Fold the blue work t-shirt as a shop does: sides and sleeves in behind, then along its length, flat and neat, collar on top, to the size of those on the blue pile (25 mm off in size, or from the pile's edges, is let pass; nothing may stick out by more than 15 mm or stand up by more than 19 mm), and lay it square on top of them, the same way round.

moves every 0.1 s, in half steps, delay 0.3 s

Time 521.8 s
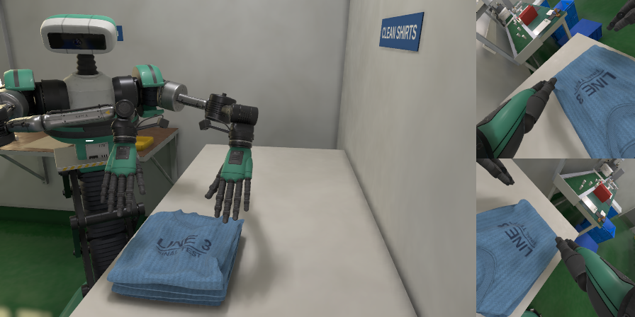C519 R432598477499597522506523403028t555604574i526643597m504651606r482645597l461623586e347553471 L501598469504597522520478595030t558397575i527357597m504346602r482355598l460377586e488558561

R492486514e494482498 L507488514508498497500t501501500
Re498488499 L504494506t501500500
hold
hold
hold
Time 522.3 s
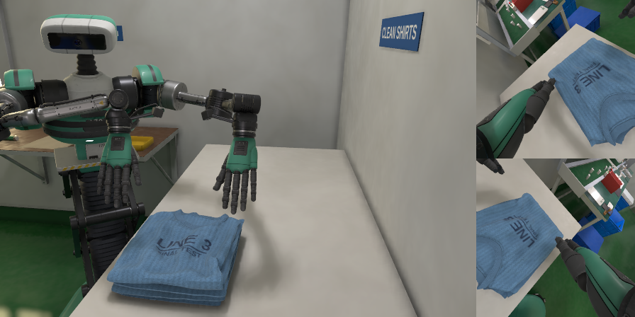C519 R429594482498595532506532405028t555604574i526643597m504650607r482645597l461623586e345551471 L504593474506595531517468593029t555396574i527357597m504346602r482355598l460377586e488555560

Rm500499500
Rm500503496 Lt501500500
L497498501
hold
L498500499t497499500
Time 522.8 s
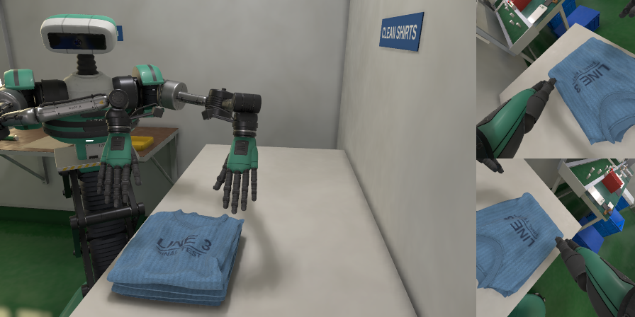C519 R429594482498595532506532405027t555604574i526643597m504648608r482645597l461623586e345551471 L504593474506595531517468593029t556396574i527357597m504346602r482355598l460377586e488555560

Lt496499500
Lt497499500
L495502502497502501500t502501500
L481508503494502504500t502501500
L471516503489504506500
L466518504487504506500
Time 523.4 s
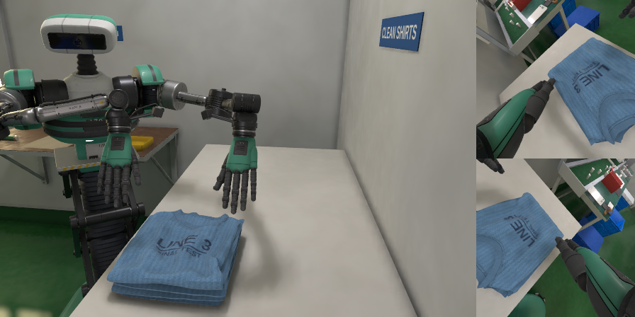C519 R429594482498595532506532405028t555604574i526643597m504650606r482645597l461623586e345551471 L504594473506595531517468593029t553395574i527357597m504346602r482355598l460377586e488555561

L464522505486504507500
L464524505486504507500
L464526505484504509500
L464528503484506509500
L464530505484506509500
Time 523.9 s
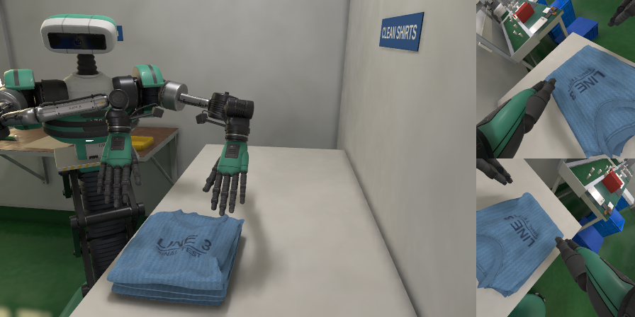C519 R429594482498595532506532405028t555604574i526643597m504650606r482645597l461623586e345551471 L496598474502598521521479595030t555396574i527357597m504346602r482355598l460377586e491561568

L466532504484506509500
L466534504481506510500
L468536504481506510500e504518534
L472536506481506510500
L474538505481506510500
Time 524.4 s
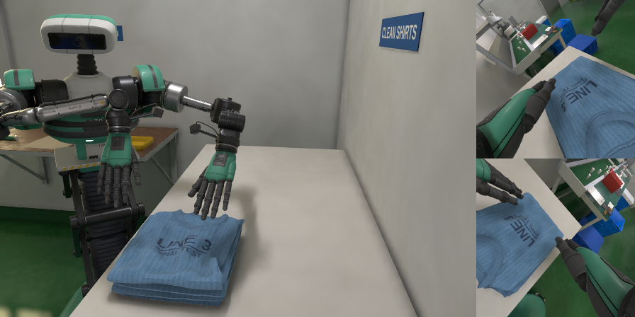C519 R429594482498595532506532405028t555604574i526643597m504650606r482645597l461623586e345551471 L487606474496600506527495596030t555396574i527357597m504346602r482355598l460377586e492567577

L477540504481504510500
L481540503481504510500
L486540503481506510500
L488540504482506508500
L492540503484506509500
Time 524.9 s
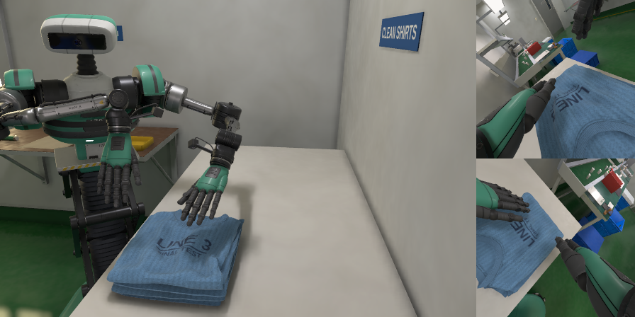C519 R429594482498595532506532405028t555604574i526643597m504650606r482645597l461623586e345551471 L480616474488599489532514594030t555396574i527357597m504346602r482355598l460377586e492573585

L495540502486506509500
L497540501487504506500
L499538502
L500536500497500501500
L500536500
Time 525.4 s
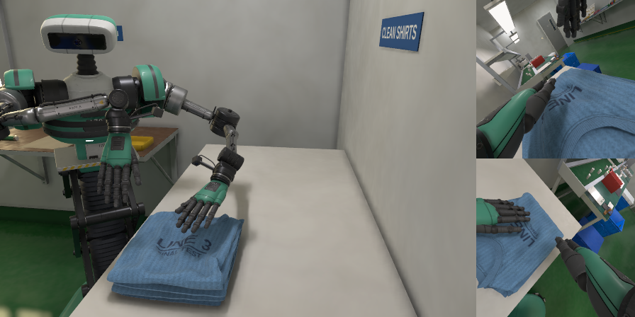C519 R429594482498595532506532405028t555604574i526643597m504650606r482645597l461623586e345551471 L477627474480595475535531588030t555396574i527357597m504346602r482355598l460377586e489580589

L497536501
L500532500
L500530500e496506494
L500524500
L500518500
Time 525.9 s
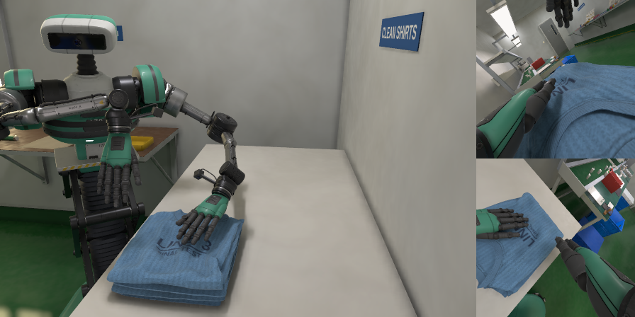C519 R429594482498595532506532405028t555604574i526643597m504650606r482645597l461623586e345551471 L477637474479594473535533588030t555396574i527357597m504346602r482355598l460377586e487585588

L499518502
L500518500
L500516500
L500516500m500500499
L500514500r500501499
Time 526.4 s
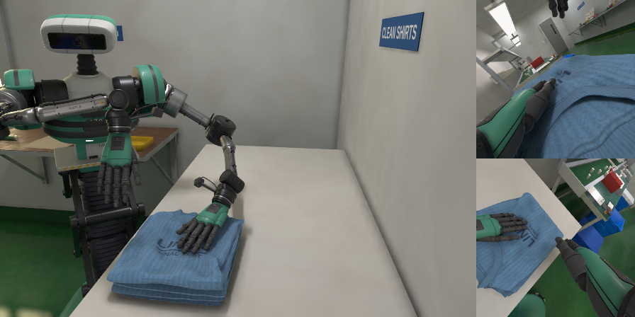C519 R429594482498595532506532405028t555604574i526643597m504650606r482645597l461623586e345551471 L477643474479594473535533588030t555396574i527357597m504346602r482355598l460377586e486586587

L500514500
L499514502m500500499
L499516502m500501498
L499516502m500501498r499501502
L500510500m499501498l500501500
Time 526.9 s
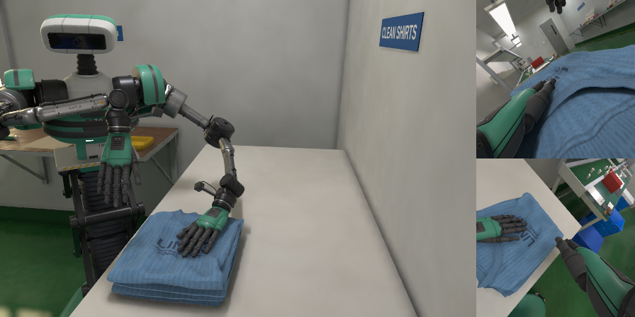C519 R429594482498595532506532405028t555604574i526643597m504650606r482645597l461623586e345551471 L477645474479594472535534587030t555396574i527357597m505346602r483354595l460377585e485588587

Lr499503504
Rm500499500 Lm499502501r500503504
Rm500503496 Lm500503504
Li500501500
Lm500502504r500502503l500501502
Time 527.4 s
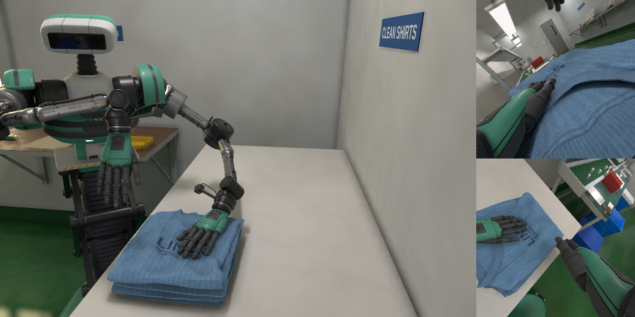C519 R429594482498595532506532405028t555604574i526643597m504650606r482645597l461623586e345551471 L477647474479594472535534587030t555396574i527356597m504345598r482354596l460377584e484589587

Lm500503505
Lt501500500m499504506
Li500500501m499503504
Lm499502503
Lr500502502
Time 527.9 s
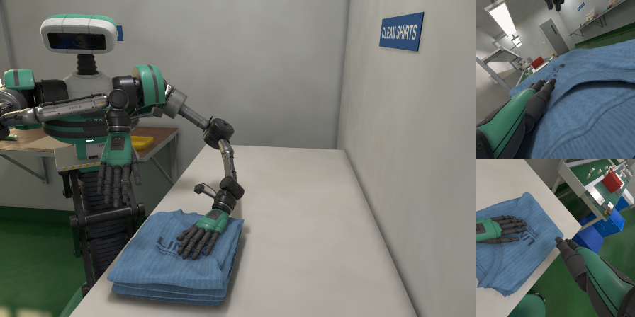C519 R429594482498595532506532405028t555604574i526643597m504650607r482645597l461623586e345551471 L477647474479594472535534587030t555396574i527357596m505346601r482355597l460377585e484589587

hold
Lt499500500i500501501
Lr500502502
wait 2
R503502488498498499500 L500498500
R506506479496494499500 L500488500
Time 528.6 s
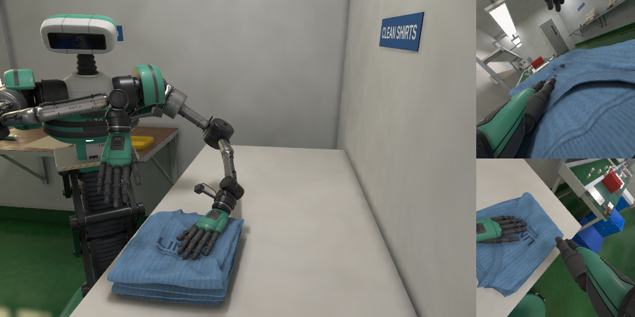C519 R429594482498595532506532405028t555604574i526643597m504650606r482645597l461623586e345551471 L477647474479594471535534587029t555396574i527357597m504347602r482355597l460377585e484589587

R509510471495492496500 L500480500
R509512471495490496500 L500474500m500502502
R510512470493490495500 L500472500
R510512470493488495500 L500472500r501500500l500499499
R513512468491488496500 L502472501503498499500m500498498r500499499
R513514467491488496500 L506474502504496495500r500498498
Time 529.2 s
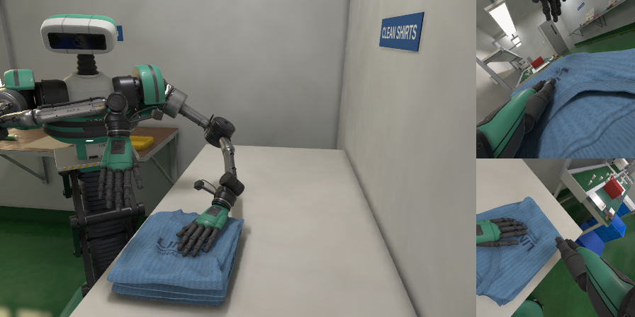C519 R431596476498596528513528405028t555604574i526643597m504650606r482645597l461623586e344551470 L477642474479594473535533587028t555396574i527357597m504348604r482357599l460378586e486586588

R515516467491488494500 L513474505503496493500
R515516467491486494500 L520476508503496493500
R517516468491486494500 L530476510503496493500
R520518467491486494500 L532480511503496493500
R522520468491486494500 L536482508503496493500
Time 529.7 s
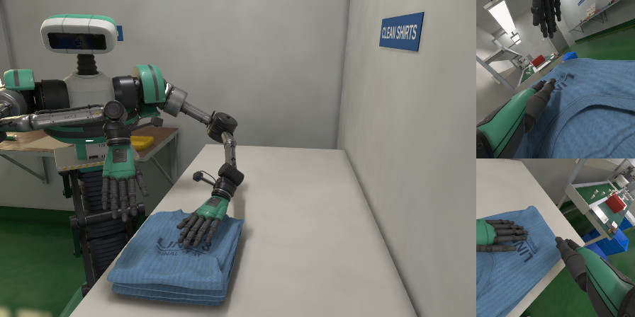C519 R435599467499598521525521405028t555604574i526643597m504650606r482645597l461623586e343553470 L479635475483595474534530589029t555396574i527357597m504347602r482355597l460377585e489581589

R521520470491484494500 L534486507505496493500
R521520470490484494500e500504500 L533492504504494495500
R523520470490484492500e502504501 L530496501504494495500e506486496
R524520473490484492500 L527498498506494496500
R525522475490486494500 L525498493505494498500
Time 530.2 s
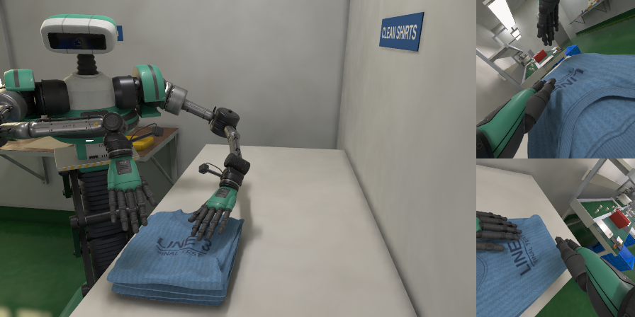C519 R440604458501599514538512409028t555604574i526643597m504650606r482645597l461623586e344555471 L488631477490597477532525591029t555396574i527357597m504347602r482355597l460377585e491578591

R527526476491488494500 L521502491505496498500
R531524476494492493500 L520500493505496498500
R535524477495494491500 L512498496
R539524479494494493500
R540524480494494493500
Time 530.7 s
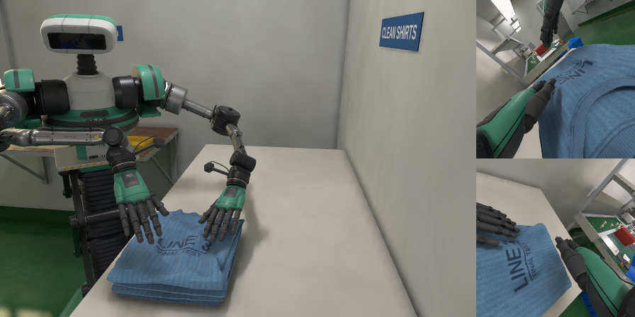C519 R447610451505600506550503414028t555604574i526643597m504650606r482645597l461623586e347558472 L495631476494598481528520594029t555396574i527357597m504347602r482355597l460377585e491576588

R542524480494492493500
R542524480494492493500
R542524482494494493500
R539526483497494492500
R538528487497494492500
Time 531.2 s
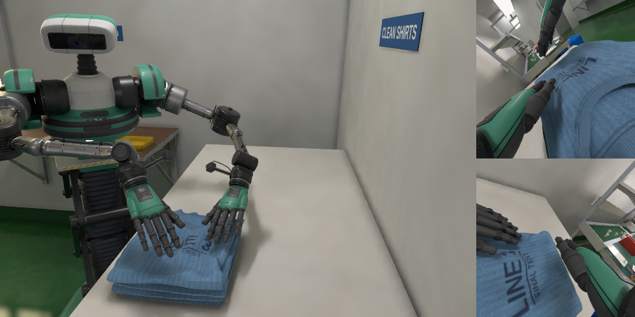C519 R458617445511599502556496417028t555604574i526643597m504650606r482645597l461623586e355562476 L496631476494598482528519594029t555396574i527357597m504347602r482355597l460377585e491576587

R535526488494494493500
R532528491494494493500
R525526493496494494500
R519528495496496494500
R517528496495496496500
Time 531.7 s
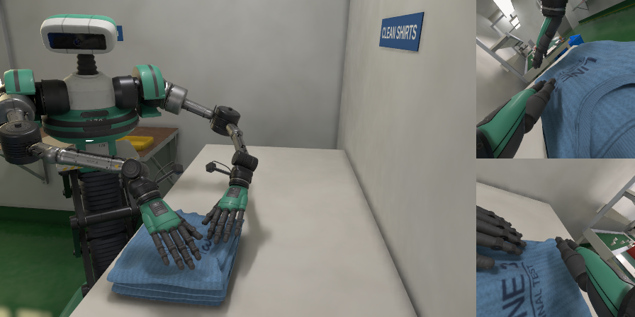C519 R468624441516599499560490421028t555604574i526643597m504650606r482645597l461623586e364567481 L496631476494598482528519594029t555396574i527357597m504347602r482355597l460377585e491576587

R514528497497496497500
R509530499
R507532499
R508532501
R506530500
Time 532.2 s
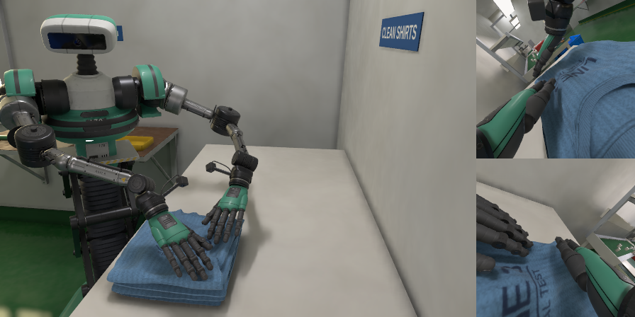C519 R473631440520598498563486424028t555604574i526643597m504650606r482645597l461623586e369571487 L496631476494598482528519594029t555396574i527357597m504347602r482355597l460377585e491576587

R504528500
R503528499m500499500
R502518501m500503495
Rm500504494
Ri501500500m500506492
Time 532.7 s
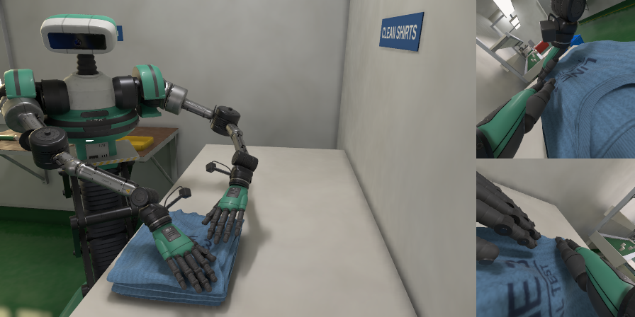C519 R475639440520598497563485424028t555604574i526643597m504650606r482645597l461623586e375574493 L496631476494598482528519594029t555396574i527357597m504347602r482355597l460377585e491576587

Rm501505493
Rm501501496
Rm501502495
Rm500501496
Rm500501500
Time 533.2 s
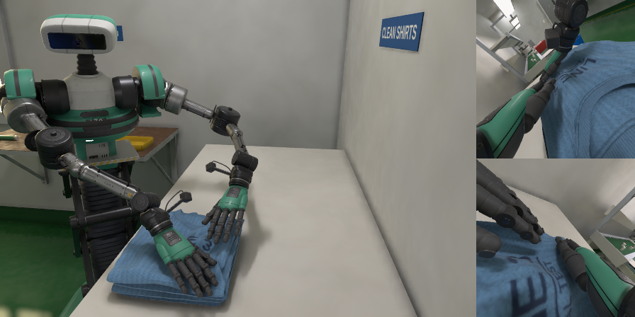C519 R475641440520598497563485424029t555604574i527644597m504653603r482645597l461623586e376574494 L496631476494598482528519594029t555396574i527357597m504347602r482355597l460377585e491576587

hold
hold
Ri499499501m500499502
hold
hold
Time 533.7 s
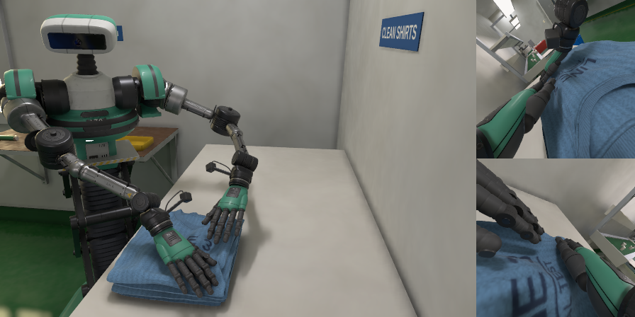C519 R475641440520598497563485424030t555604574i527644596m505654601r482645597l461623586e376574494 L496631476494598482528519594029t555396574i527357597m504347602r482355597l460377585e491576587

Rm500501499
Rm500501498
hold
hold
Rm500502498
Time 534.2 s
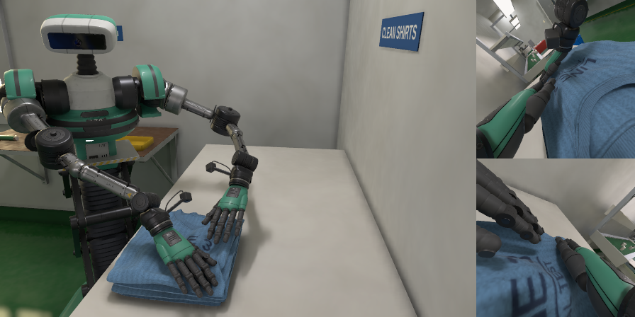C519 R475641440520598497563485424030t555604574i527644597m505654601r482645597l461623586e376574494 L496631476494598482528519594029t555396574i527357597m504347602r482355597l460377585e491576587

Rm500502498
Ri500499501m499502497
Rm500502497
Rm500500499
Rm500499501
hold
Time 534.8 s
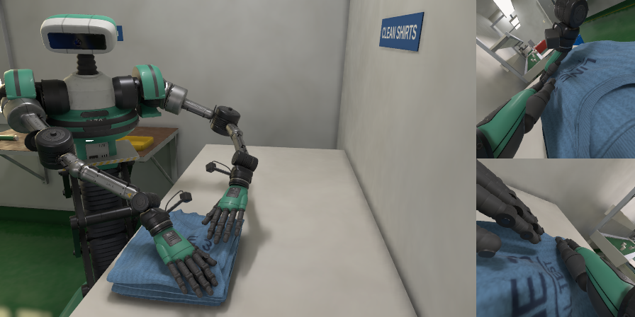C519 R475641440520598497563485424030t555604574i526643597m504654601r482645597l461623586e376574494 L496631476494598482528519594029t555396574i527357597m504347602r482355597l460377585e491576587

hold
hold
Ri501500501
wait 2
Ri500500499
hold
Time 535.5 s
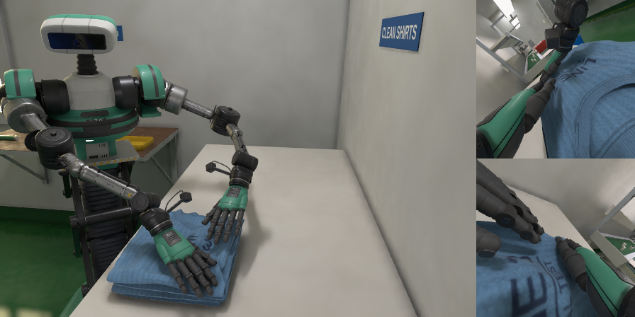C519 R475641440520598497563485424030t555604574i527644596m504654601r482645597l461623586e376574494 L496631476494598482528519594029t555396574i527357597m504347602r482355597l460377585e491576587

hold
Ri500501498
Ri500501498
hold
Ri500502496
Ri500502496
Ri500502495
Ri500503494
Ri500503493
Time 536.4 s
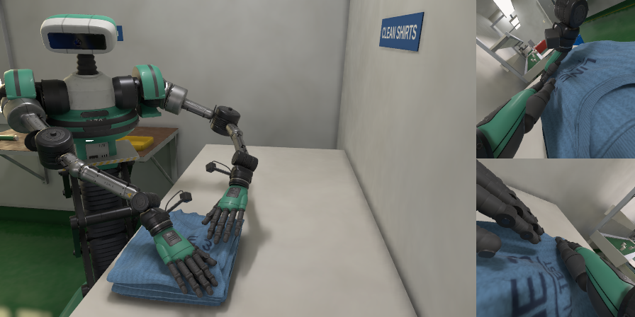C519 R475641440520598497563485424029t555604574i527643598m504654602r482645597l461623586e376574494 L496631476494598482528519594029t555396574i527357597m504347602r482355597l460377585e491576587

Ri500501496
Ri500501499
Ri500500502
Ri500498505
Ri500498504
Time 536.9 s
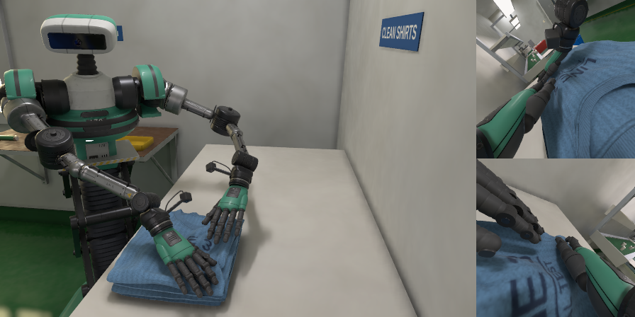C519 R475641440520598497563485424031t555604574i527646591m504654601r482645597l461623586e376574494 L496631476494598482528519594029t555396574i527357597m504347602r482355597l460377585e491576587

Ri500497505
hold
Ri500497504
hold
hold
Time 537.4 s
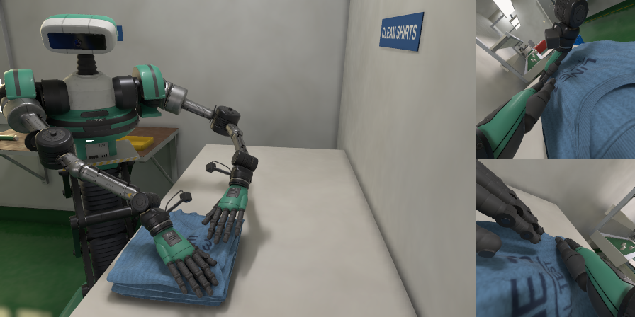C519 R475641440520598497563485424030t555604574i527645596m504654601r482645597l461623586e376574494 L496631476494598482528519594029t555396574i527357597m504347602r482355597l460377585e491576587

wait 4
Ri500498501
L499502497
R497504501i500499500 L500512496
R497506501 L500518496498500499500
R499508502 L500522496
R501506503 L499522497
R499506502 L499520497
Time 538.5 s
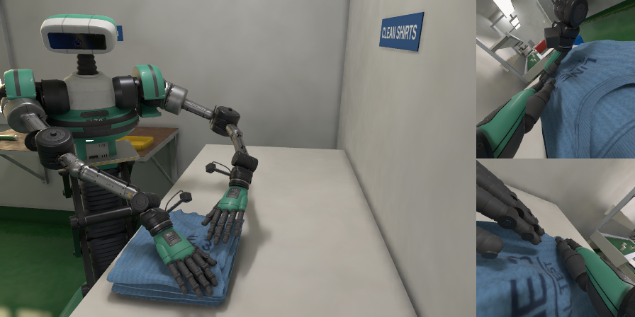C519 R475641440520598497563485424029t555604574i527643597m504654602r482645597l461623586e376574494 L496632475494598482528519594029t555396574i527357597m504347602r482355597l460377585e490577587

R499504502i499499502 L501520498498500499500
R500504504 L501518498
R500502506 L499518502497500501500
R501502509i500498503 L500516506
R499500508i500497503 L502516512
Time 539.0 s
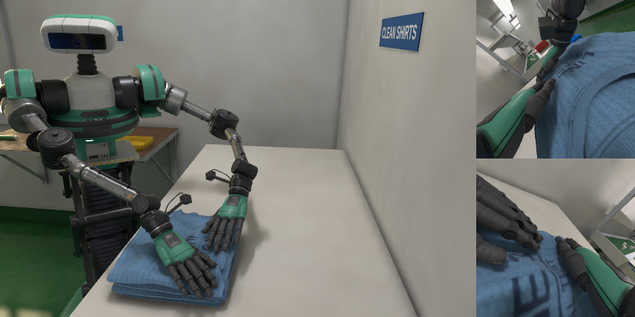C519 R475642440520598497563485424030t555604574i527644595m504654601r482645597l461623586e376575495 L496638474495598481528520594029t555396574i527357597m504347602r482355597l460377585e489580586

R501500509i500497504m500499501 L504512521
R501500507 L504510527
R501502509i500497504 L505506530r500501501
R499502508 L503504529
Rm501499501 L505504530i500499500
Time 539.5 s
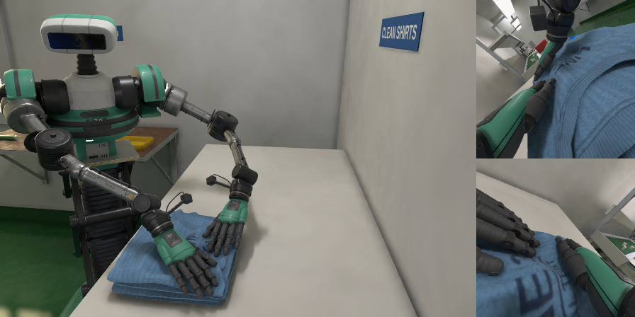C519 R476642442520598497563484424030t555604574i526644596m504654602r482645597l461623586e375575494 L496642477494598479527521594029t555396574i527357597m504346602r482354597l460377585e489581589

L505504530r500501501
Ri501496503 L507502531
L504502532i500501501m500502501
L504502532m500502502
L506502533r500502502
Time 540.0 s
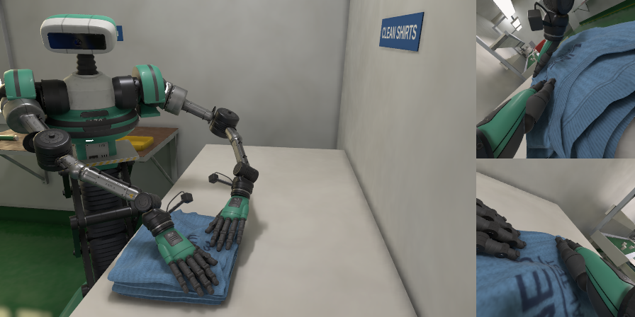C519 R476643443521598497563484424030t555604574i526644596m504653602r482645597l461623586e374575494 L497643485494598479528522594031t555396574i527355596m504346601r482355597l460377585e490579596

Ri500497504 L506502533i501502502m501501502
L506502535
L506502535i501502502m501502502
Rm500500501 L506504535
L506504535m500502502
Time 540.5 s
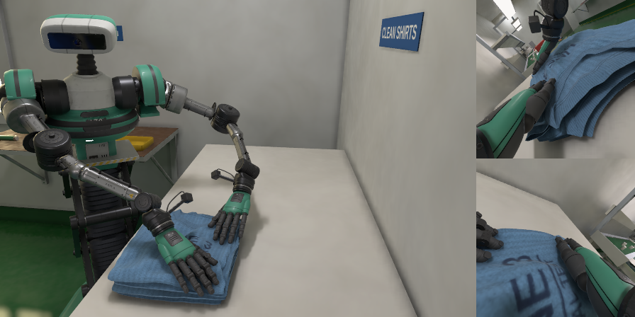C519 R476643443521598497563484424030t555604574i527644596m505653602r482645597l461623586e374575494 L499643493494598479528522594030t555396574i527356596m504346601r482355597l460377585e491576603

Ri500496504 L507504535
Rm499500500 L507504535
Rm500501499 L508504533
Ri500497504 L508504533i500502502m500502503r500500501
Rm500501499 L506504533
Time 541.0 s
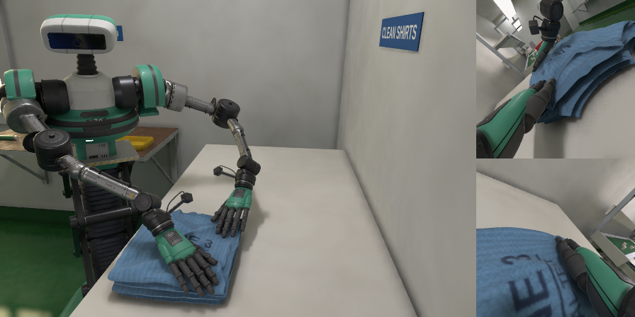C519 R476642443521598497563484424030t555604574i527643597m505654602r482645597l461623586e374575494 L500643502494598479528522594030t555396574i527356596m505346601r482356598l460377585e491572610

Rm500500499 L505502530m500503503
L504498527503500499500r500501500
L505490526504500500500r500499499
L504484523r500501500
Rm500501497 L503478519m499502502r500501500
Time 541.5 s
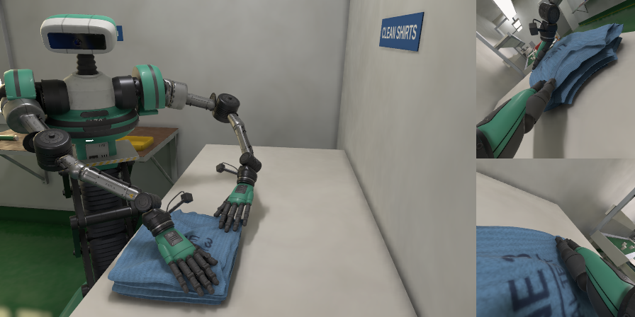C519 R476642443521598497563484424030t555604574i527643597m504654601r482645597l461623586e374575494 L501643510494598479528522594029t555396574i527357597m505346602r482355598l460377585e491567615

Rm500501497 L502474516503500499500i500499500r500501500
Ri500497503m500502495 L502474512i500499499m499500500
Rm500503494 L499476508504500500500m500498499r500499500
Rm500504492 L498478506i500499498m501498498
Ri500497503m500500501 L497478503503500499500i500498497
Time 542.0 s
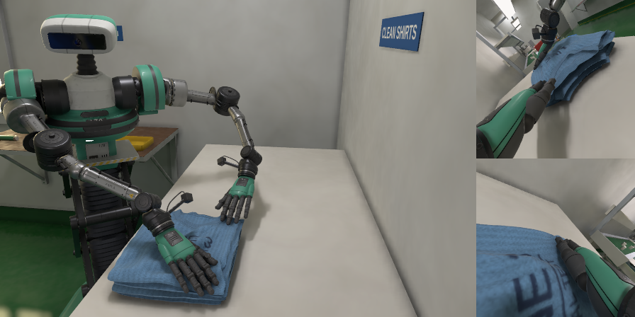C519 R476642443521598497563484424029t555604574i527643597m504653603r482645597l461623586e374575494 L502638515495598481528519594028t555396574i527357597m504349604r482356597l460377585e491560619

Rm500498504 L497476503503500499500m500499498
Rm500498504 L496476505m500497497
Rm500498503 L496478505503500499500m500497497
L493478501
L494478500502500501500m500498498
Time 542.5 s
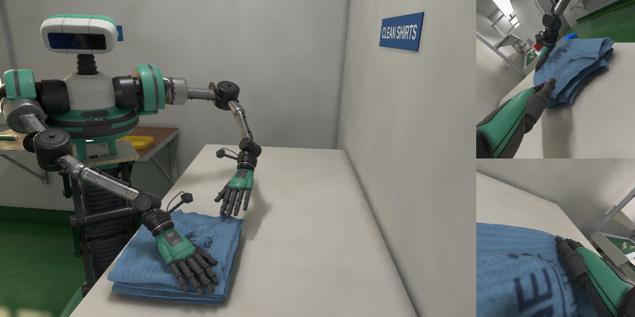C519 R476643443521598497563484424031t555604574i527644596m504655600r482645597l461623586e374575494 L501632517496599484528517595027t555396574i526359600m504349605r482355598l460377585e491556621

Rm500499501 L494480500502500501500
L494480500503500499500
Ri500497504m500499501 L494482500m500500499
L497490501m500501501
Lm500502502
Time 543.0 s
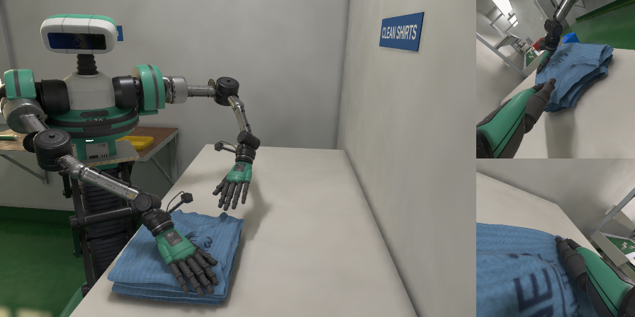C519 R476643443520598497563484424030t555604574i527644596m504654601r482645597l461623586e374575494 L500627517496599486528515595029t555396574i526359600m504345600r482355598l460377585e491552622

Ri500496504
Rm500499501 Lm500501501
hold
hold
hold
hold
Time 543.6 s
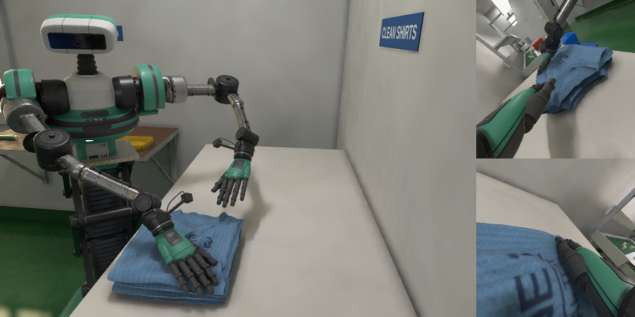C519 R476642443521598497563484424029t555604574i527643597m504653602r482645597l461623586e374575494 L499625517497599486528514595028t555396574i526359600m504347602r482355598l460377585e491551622

hold
hold
hold
hold
Ri501497503
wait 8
R499488502e497488490
R499476502e490484481
R499470502
R501470503i500499502
R500468500
R500468500i500501499
